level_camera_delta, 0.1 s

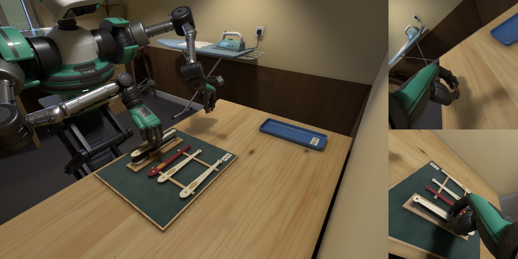R -147 438 634, -1 100 0, 76 0 -65, 16, tips 15 30 125, 25 60 126, 6 62 126, -10 41 62, -21 40 56. L 59 421 855, 1 100 1, -51 2 -86, 11, tips 16 -33 124, 24 -58 125, 6 -58 125, -10 -41 61, -21 -40 56. Base. Camera 508, 0 52 85, 100 1 0

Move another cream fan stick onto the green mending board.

R508500494500501500485t500506499i499496499m500498499r500500500l500500500 L500500500500500500489t500496499i499502500m500502499r500500500l501500500 B500500500
